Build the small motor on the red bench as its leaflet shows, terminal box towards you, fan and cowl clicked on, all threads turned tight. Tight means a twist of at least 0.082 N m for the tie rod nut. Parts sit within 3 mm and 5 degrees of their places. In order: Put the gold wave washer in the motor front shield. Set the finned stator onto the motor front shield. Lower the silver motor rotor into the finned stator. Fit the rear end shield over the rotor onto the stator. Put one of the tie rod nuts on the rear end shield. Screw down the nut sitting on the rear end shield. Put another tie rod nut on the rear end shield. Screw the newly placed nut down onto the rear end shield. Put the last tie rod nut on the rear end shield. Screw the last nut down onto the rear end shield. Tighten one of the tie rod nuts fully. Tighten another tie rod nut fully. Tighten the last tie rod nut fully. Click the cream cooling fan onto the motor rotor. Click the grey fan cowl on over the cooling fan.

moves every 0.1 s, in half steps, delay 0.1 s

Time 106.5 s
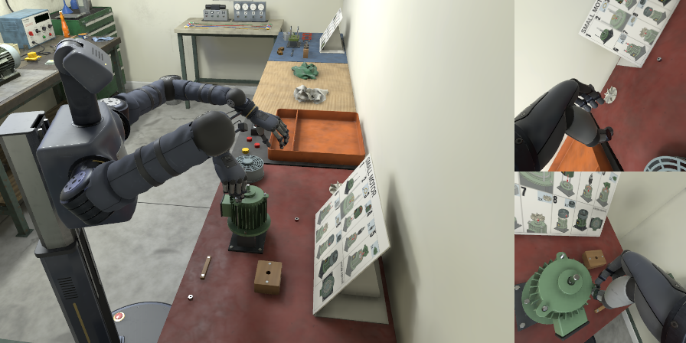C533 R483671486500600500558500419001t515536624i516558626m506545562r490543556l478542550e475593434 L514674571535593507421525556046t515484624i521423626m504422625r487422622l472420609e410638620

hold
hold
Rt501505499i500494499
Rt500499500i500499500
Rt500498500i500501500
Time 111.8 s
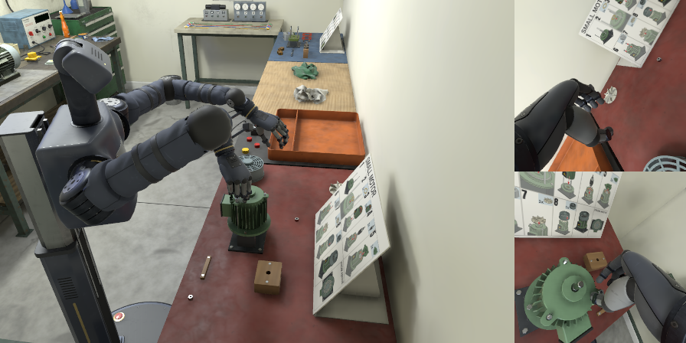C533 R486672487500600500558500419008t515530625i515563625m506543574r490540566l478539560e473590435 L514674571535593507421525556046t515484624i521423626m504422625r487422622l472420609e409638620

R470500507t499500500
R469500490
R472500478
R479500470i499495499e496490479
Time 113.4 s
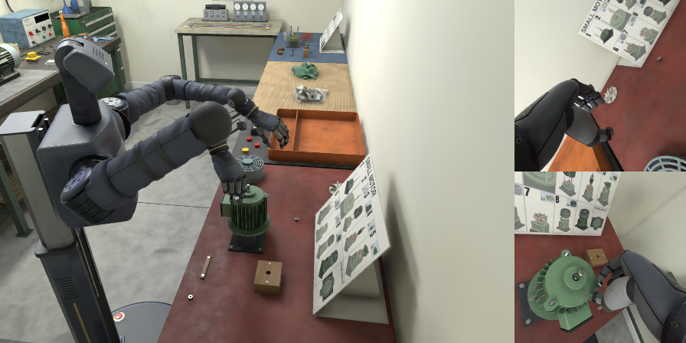C533 R481672488501600500558500419010t516531624i516568627m506543574r490540566l478539560e473589438 L515675571535594507421525556046t515484624i521423626m504422625r487422622l472420609e409638620

R500498467i499493498
R521498477i500497499
R530500493i500499500
R531502510i500501500
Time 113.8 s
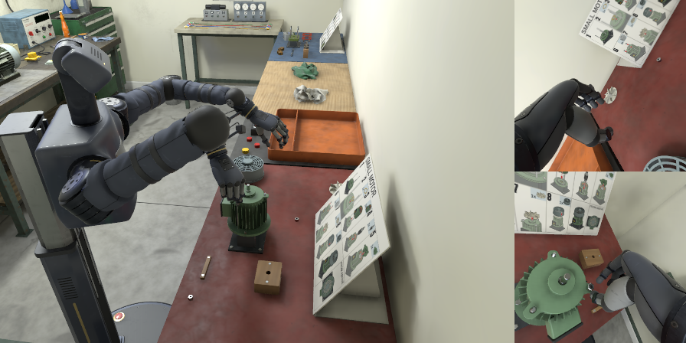C533 R482672483500600500558500419007t515530624i515562625m506543574r490540566l478539560e473589433 L514674571535593507421525556046t515484624i521423626m504422625r487422622l472420609e409638620

R527500519
R523500519t506505500i500501500e499500516
Rt505507500
Rt501503500
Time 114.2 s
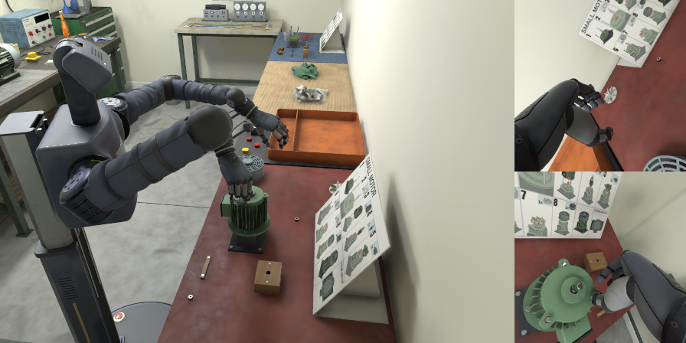C533 R487672486500600500558500419008t515530624i516563625m506543574r490540566l478539560e474590435 L514675571535593507421525556046t515484624i521423626m504422625r487422622l472420609e409638620

R498500500
Rt499499500
R492500509
R484500521
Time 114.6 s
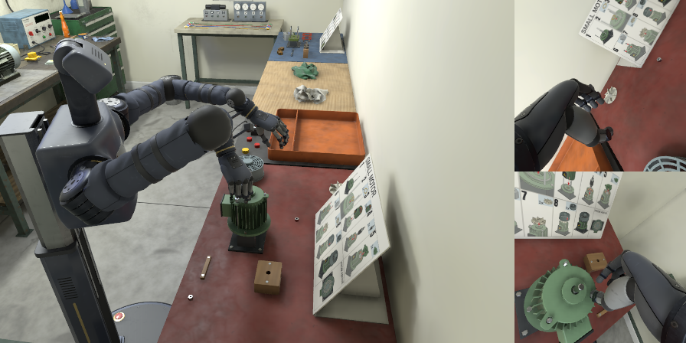C533 R487672486500600500558500419007t516532625i515563625m506543574r490540566l478539560e473590435 L514674571535593507421525556046t515484624i521423626m504422625r487422622l472420609e409638620

R476500522
R470500507
R469500490
R472500478
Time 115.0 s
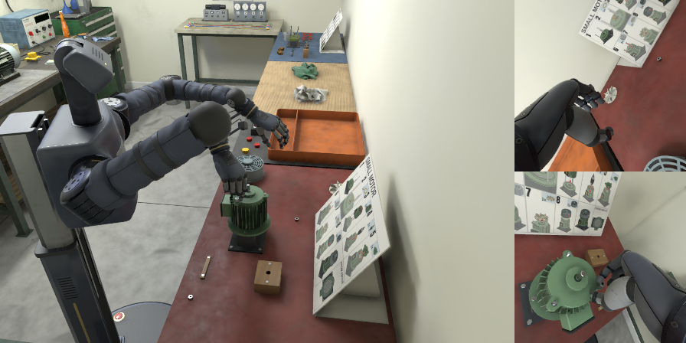C533 R482672489501600500558500419008t515531625i516565626m506543574r490540566l478539560e473590439 L514675571535593507421525556046t515484624i521423626m504422625r487422622l472420609e409638620

R479500470i499494499
R500498467i500492499
R521498477i500497500
R532500494i499500500
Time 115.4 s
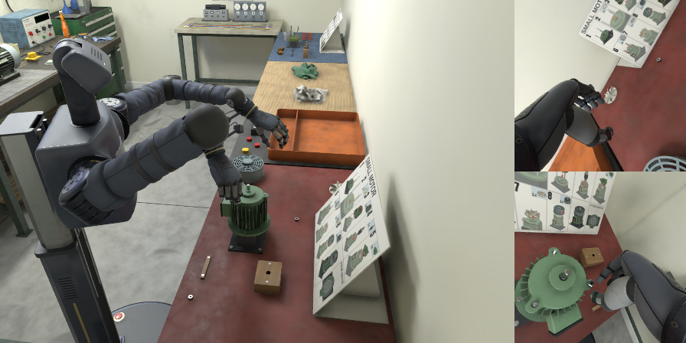C533 R480672483501600500558500419007t515531625i515562625m506543574r490540566l478539560e473589434 L514674571535593507421525556046t515484624i521423626m504422625r487422622l472420609e410638620

R533502508i500501500
R529500520
R515500527t506505499
R496502532t506507499
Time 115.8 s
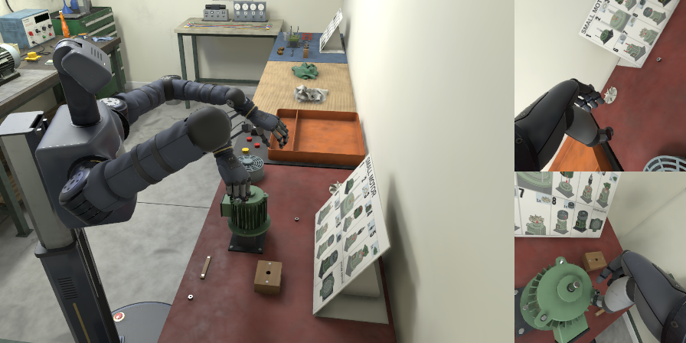C533 R486672486500600500558500419011t513527625i516562625m506543574r490540566l478539560e474590434 L514674571535593507421525556046t515484624i521423626m504422625r487422622l472420609e409638620

R477502524t502503499
R470500507t499500500e493490513
R469498490
R470500478
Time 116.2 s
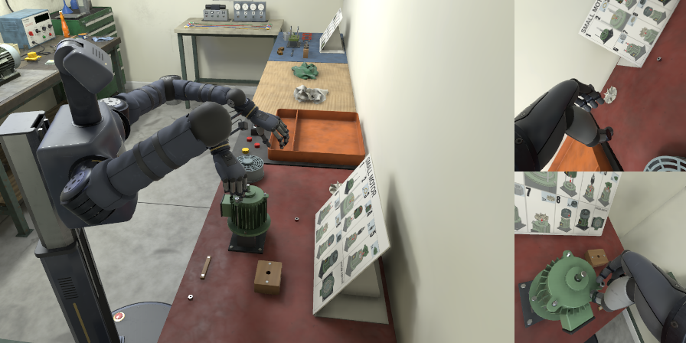C533 R482672490501600500558500419007t516532624i516565626m506543574r490540566l478539560e473590439 L514675571535593507421525556046t515484624i521423626m504422625r487422622l472420609e410638620

R477500469
R500498467i499493498
R521498475i500497499
R532500494i500499500
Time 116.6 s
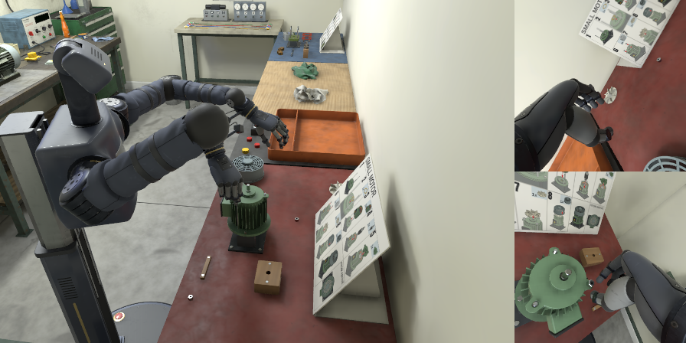C533 R480672483501600500558500419007t515531624i515562625m506543574r490540566l478539560e473589434 L514674571535593507421525556046t515484624i521423626m504422625r487422622l472420609e410638620

R531502510i500501500
R527500519t502501500
R515500527t507504500
R496500532t506506499
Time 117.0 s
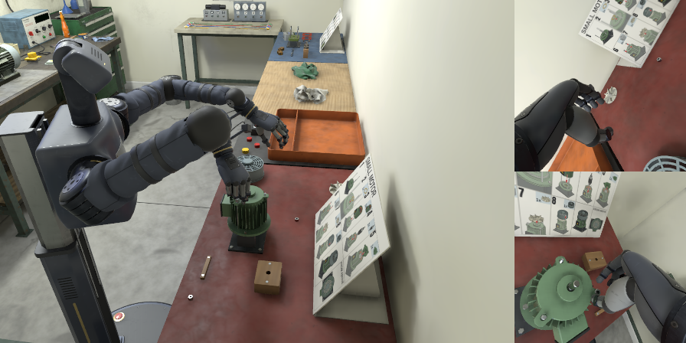C533 R486672486500600500558500419011t513527625i515563625m506543574r490540566l478539560e473590434 L514674571535593507421525556046t515484624i521423626m504422625r487422622l472420609e409638620

R479502525
R470500507t500501500
R469498490t499499500
R472500478
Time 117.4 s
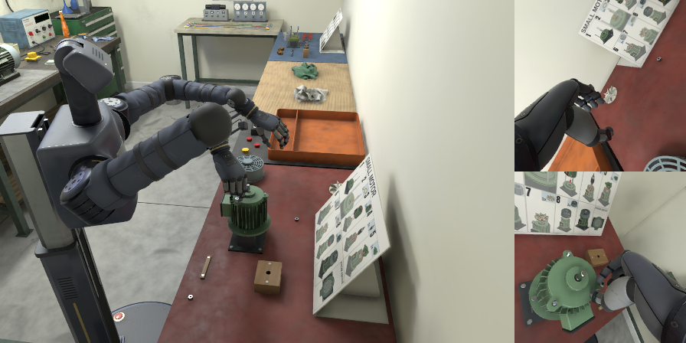C533 R482672490501600500558500419008t516532624i516565626m506543574r490540566l478539560e473590439 L514675571535593507421525556046t515484624i521423626m504422625r487422622l472420609e410638620

R479500470i499495499
R500498467i499492499
R521498475i500496500
R530500493i500499500e500498490
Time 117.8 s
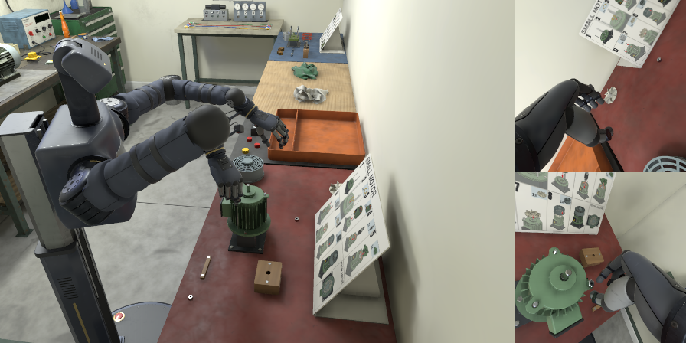C533 R480672483501600500558500419007t516531624i515562625m506543574r490540566l478539560e473589434 L514674571535593507421525556046t515484624i521423626m504422625r487422622l472420609e410638620

R531502510i500501500
R529500520
R515500527t505505500
R496500530t505507499
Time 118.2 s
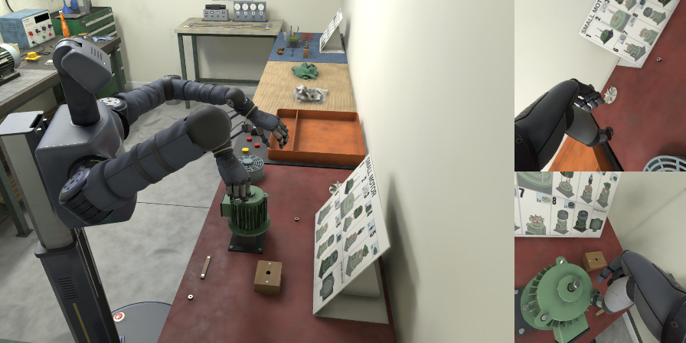C533 R486672486500600500558500419010t514527625i515562625m506543574r490540566l478539560e473590434 L514674571535593507421525556046t515484624i521423626m504422625r487422622l472420609e409638620

R477502524t501503500
R470500507t499500500
R469498490t499499500
R472500478
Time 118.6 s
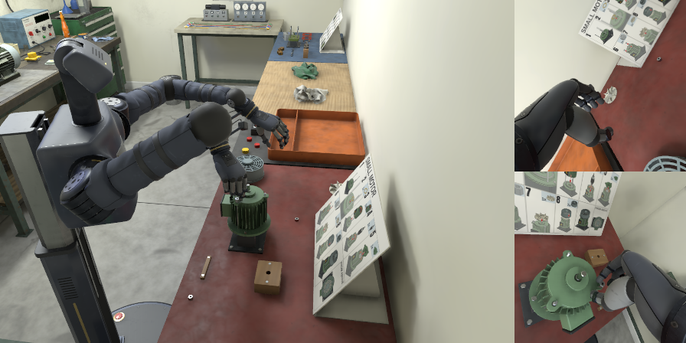C533 R482672490501600500558500419007t515532624i516565626m506543574r490540566l478539560e473590439 L514675571535593507421525556046t515484624i521423626m504422625r487422622l472420609e410638620

R477500469i499495499
R500498467i500493499
R521498475
R530502493i500499500
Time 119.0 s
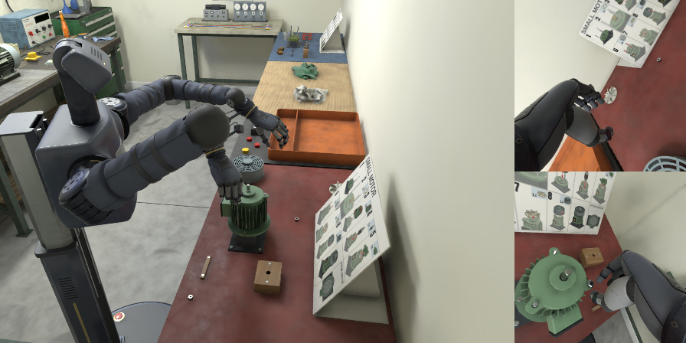C533 R480672483501600500558500419007t515531624i515562625m506543574r490540566l478539560e473589434 L514674571535593507421525556046t515484624i521423626m504422625r487422622l472420609e410638620

R531502510i500501500
R529500520
R517500528t507504500
R496502532t506506500e496496534
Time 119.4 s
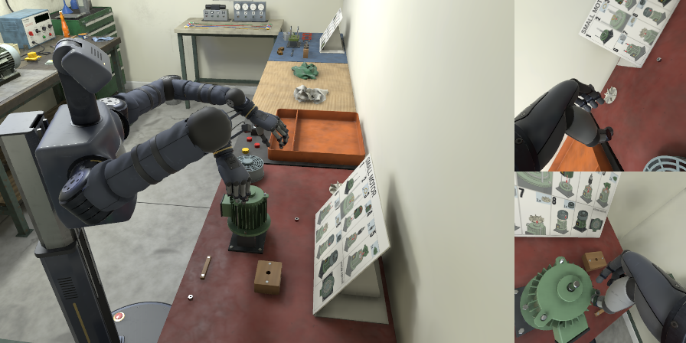C533 R486672486500600500558500419011t513527625i516563625m506543574r490540566l478539560e474590434 L514674571535593507421525556046t515484624i521423626m504422625r487422622l472420609e409638620

R477502524t502503500
R470498507t499500500
R469498490
R472500478
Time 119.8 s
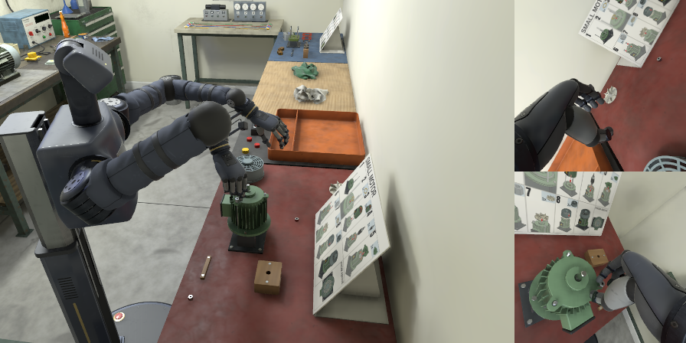C533 R482672490501600500558500419008t516531624i516565626m506543574r490540566l478539560e473590439 L514675571535593507421525556046t515484624i521423626m504422625r487422622l472420609e410638620

R478500467i499495499
R500498467i499492499
R521498477i500497499
R532500494
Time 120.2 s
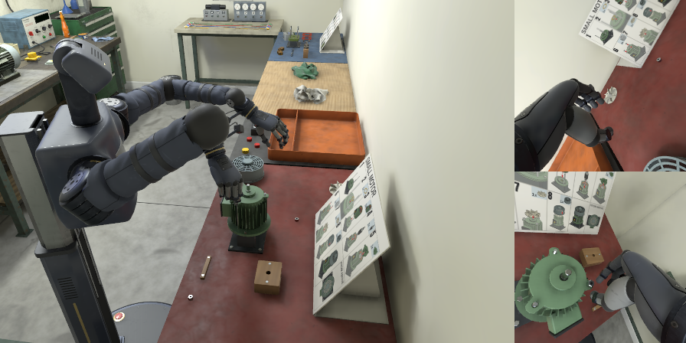C533 R481672483501600500558500419007t515531624i515562625m506543574r490540566l478539560e473589433 L514674571535593507421525556046t515484624i521423626m504422625r487422622l472420609e409638620

R531502508i500501500
R527500519
R515500527t506505499
R496500532t506507499
